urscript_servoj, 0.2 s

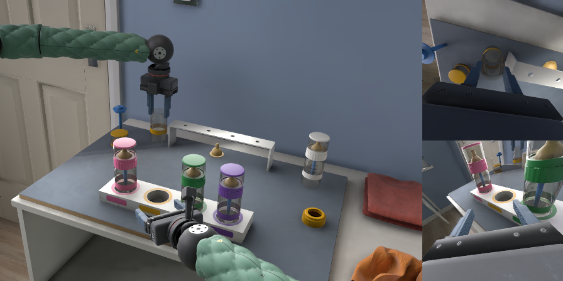R joints 86 56 -107 135 -16 -7 -89, 572 1 74, 27 94 -22, 96 -27 0, 86. L joints 102 51 -102 89 -82 88 -119, 863 368 119, 0 0 -100, 41 -91 0, 46. Torso joints 488. Base. Camera 64 -633 675, 65 61 -45, 71 -70 6
servoj([1.5084, 0.9719, -1.8751, 2.3587, -0.2829, -0.1284, -1.5472]) # right
rq_move(56) # right
servoj([1.7828, 0.8876, -1.7747, 1.5502, -1.4399, 1.5291, -2.0742]) # left
rq_move(148) # left
set_torso([0.488])
set_base([0.000, 0.000, 0.0000])

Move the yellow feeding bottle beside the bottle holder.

servoj([1.7826, 0.8865, -1.7743, 1.5485, -1.4387, 1.5298, -2.0748]) # left
rq_move(160) # left
set_base([0.000, 0.000, 0.0003])
